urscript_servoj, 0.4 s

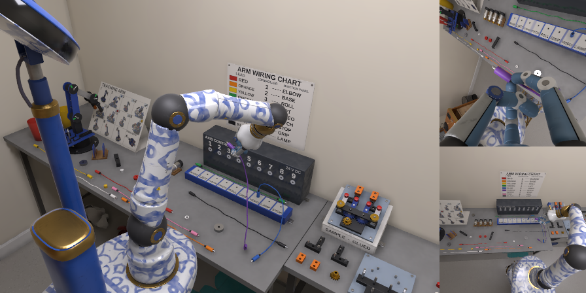R joints 8 11 -17 99 42 84 61, 474 -5 1183, 12 63 -77, -6 -77 -63, 14, tips 0 28 103, 9 1 143, -8 2 144. Torso joints 570. Base. Camera -380 -597 1841, 67 52 -53, 62 -79 1
servoj([0.1480, 0.1992, -0.2893, 1.7297, 0.7267, 1.4630, 1.0599])
rq_move(229)
set_thumb([0.000, 0.028, 0.103])
set_index([0.009, 0.001, 0.143])
set_middle([-0.008, 0.002, 0.144])
set_torso([0.570])
set_base([0.000, 0.000, 0.0000])

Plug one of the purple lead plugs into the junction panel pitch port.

servoj([-0.0380, 0.2492, -0.1879, 1.7568, 0.5155, 1.0909, 0.9024])
rq_move(255)
set_thumb([0.000, 0.028, 0.102])
set_index([-0.005, 0.000, 0.137])
set_middle([0.005, 0.000, 0.137])
set_base([0.000, 0.000, 0.0001])
